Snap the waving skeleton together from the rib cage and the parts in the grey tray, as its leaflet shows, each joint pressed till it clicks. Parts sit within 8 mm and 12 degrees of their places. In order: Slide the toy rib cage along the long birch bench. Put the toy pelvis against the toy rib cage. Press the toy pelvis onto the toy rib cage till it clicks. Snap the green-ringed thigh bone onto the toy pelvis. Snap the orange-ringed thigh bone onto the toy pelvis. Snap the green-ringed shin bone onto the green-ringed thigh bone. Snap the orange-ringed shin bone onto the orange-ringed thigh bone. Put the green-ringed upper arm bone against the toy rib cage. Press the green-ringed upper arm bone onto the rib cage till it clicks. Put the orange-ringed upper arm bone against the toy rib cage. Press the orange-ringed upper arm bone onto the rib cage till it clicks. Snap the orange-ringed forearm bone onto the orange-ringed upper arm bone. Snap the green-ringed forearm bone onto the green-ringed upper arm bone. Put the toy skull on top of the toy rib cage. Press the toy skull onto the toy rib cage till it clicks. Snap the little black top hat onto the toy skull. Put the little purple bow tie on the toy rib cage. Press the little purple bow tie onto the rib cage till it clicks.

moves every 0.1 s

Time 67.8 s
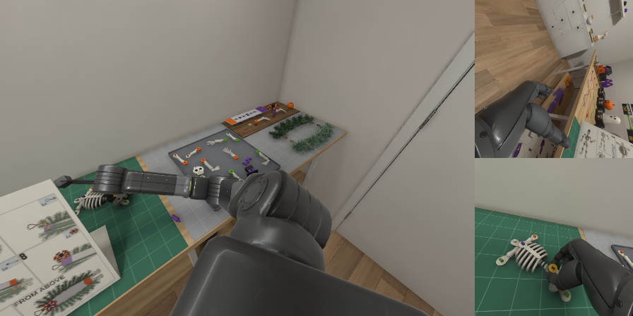C542 R391633343466593489464498593006t515534624i515565625m506545563r490543556l478542551e492611336 L356613120406506534525443579096t515512623i521394624m504394625r487393622l472396602e482619127 E431541

R500506501
R500504501
hold
hold
R500501501500500499500
Rt499507498
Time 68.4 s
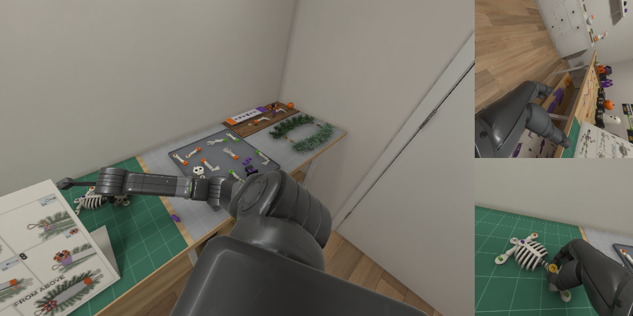C542 R391634343466593489464498593006t515534624i515565625m506545563r490543556l478542551e492611336 L356613120406506534525443579096t515512623i521394624m504394625r487393622l472396602e482619127 E431541

Rt500503499i501496499
R500500500t500501500i500501500
Rt500499500
Rt500498500i500502500
R500500501t500498500
hold
Rt500499500
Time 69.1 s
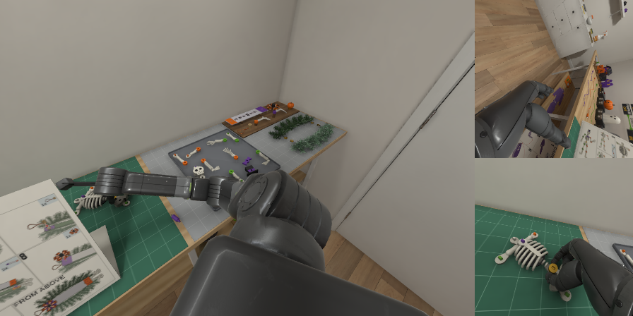C542 R391634343467594489464498593010t515531624i515567625m506545564r490543556l478542551e492611335 L356613120406506534525443579096t515512623i521394624m504394625r487393622l472396602e482619127 E431541

R500499501i500498500
R500496501
R500490501
R500488501
hold
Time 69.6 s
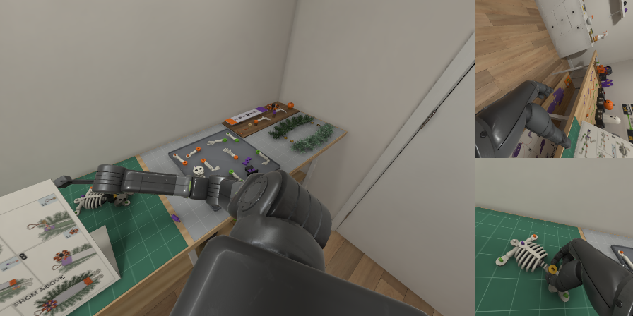C542 R391632343467594489464498593010t515531624i515566625m506545564r490543556l478542551e492611336 L356613120406506534525443579096t515512623i521394624m504394625r487393622l472396602e482619127 E431541

R500497500t500498500m500499501r500499501l500499501
Rt500497500i500501500m500501503r500498504
Rt500497500m500499507r500499504l501498505
R500500501t500502500i500499500m500499510r500499508l501498508
R501499502500500501500t500504500i500496500
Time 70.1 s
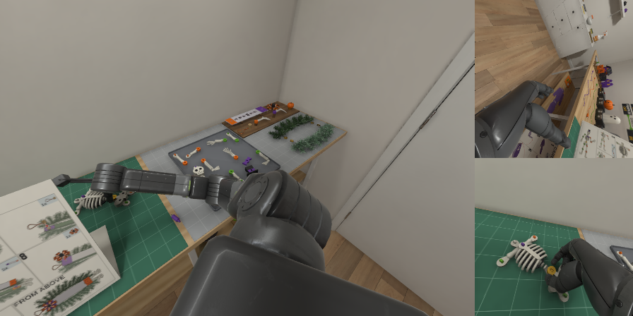C542 R391631343467594489464498593012t515528624i515566625m507544570r490541561l479540556e491611336 L356613120406506534525443579096t515512623i521394624m504394625r487393622l472396602e482619127 E431541

R501498503r500499505
Rt500504500i500496500
R501499502t500503500i500496500
Rt499503500i500496500e501498503
Rt499503500i500496500
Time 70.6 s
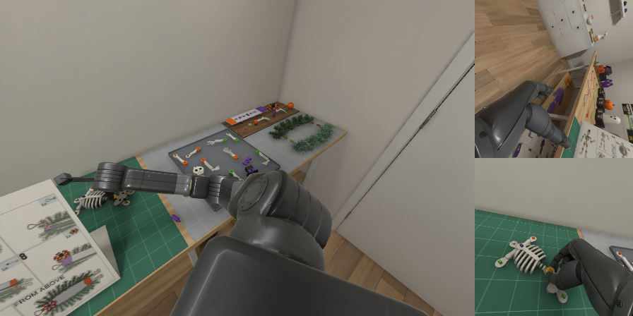C542 R391631343466593489464497593003t515534624i516560625m506544574r490540566l479539560e492610337 L356613120406506534525443579096t515512623i521394624m504394625r487393622l472396602e482619127 E431541

R500500500t500503500i501496500
R500502500t500504500i500496500
R500505500t500504500i500496500
R500508501t500504500i500496500
R500508501t501503499i501496499
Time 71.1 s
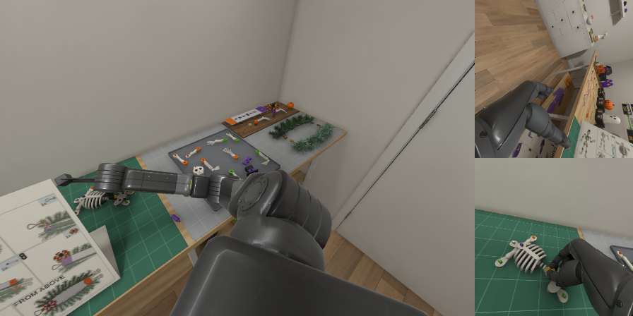C542 R391631343466593489464497593000t515538624i516556626m506544574r490540566l479539560e492610337 L356613120406506534525443578096t515512623i521394624m504394625r487393622l472396602e482619127 E431541

R500508501t502513495i503486494m500500497r500501498l500500498
R500501501t503523490i505476488r500500497
R502492501t503526488i505472486m500500497l501500497
R514482505m500500497r500500497
R530475510t502524489i505476488m500500497r500500497l501501497
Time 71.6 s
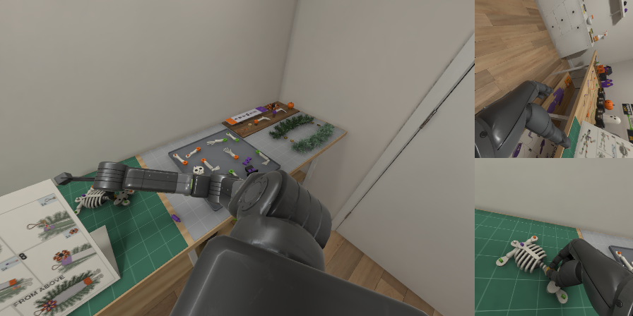C542 R393629343466593489464498593000t516538624i516555626m507544571r490540563l479539557e493610338 L356613120406506534525443579096t515512623i521394624m504394625r487393622l472396602e483619126 E431541

R546478514t501516494i503484493m500500497r500500497
R553485514499500500500t501514495i503487494m500500497r500500497l500500498e549490521
R551491514t501516494i503484493m500500497r500500497l500500498e551488520
R544494512t502519492i503481491m500500497l500500498
R527497507t502522491i502478490m500500497r500501497l500501498
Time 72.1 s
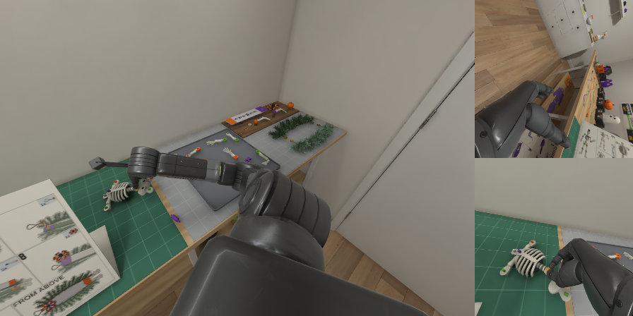C542 R415622350465593489464498593000t515538624i516555625m507544566r490540559l479540553e513605347 L356613120406506534525443579096t515512623i521394624m504394625r487393622l472396602e482619126 E431541

R511499503t503525489i504476489m500500497l500501498
R501500501t502523490i504478490m500501498
Rt502514494i501486494m500501498r499501499l500501499
Rt503512496i501488495
Ri501488495r499502499
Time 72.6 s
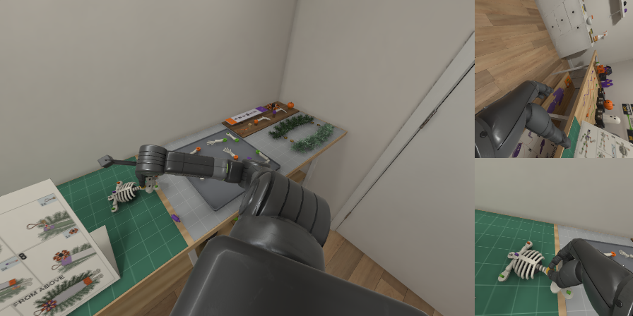C542 R418622351466593489464498593000t513538624i518555626m507545563r490541556l478542551e517604348 L356613120406506534525443579096t515512623i521394624m504394625r487393622l472396602e482619126 E431541

hold
hold
hold
R498505500
R497510499
